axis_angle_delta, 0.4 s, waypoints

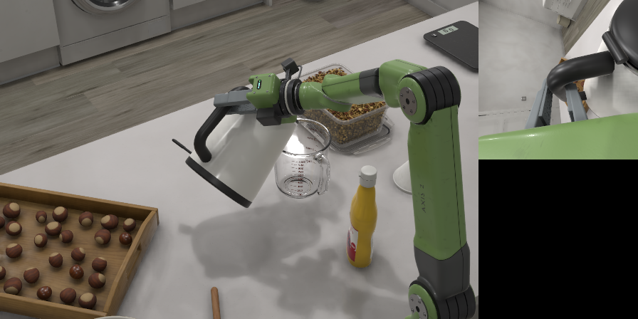R 524 24 298, 82 47 -34, 0 -58 -81, 22. Camera -441 752 1141, 61 -49 -63, -63 -78 -1

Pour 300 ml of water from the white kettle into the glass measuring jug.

position: 0.2 -2.7 2.0; rotation: 1.00 -0.01 -0.06 10.1; gripper: 0.0
